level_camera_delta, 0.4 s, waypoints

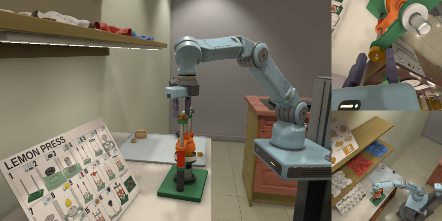R 71 194 853, 1 100 -1, 76 0 65, 41. Base. Camera 495, 0 22 98, 100 -1 0

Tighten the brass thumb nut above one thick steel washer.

R497500499500501500485 B500500500
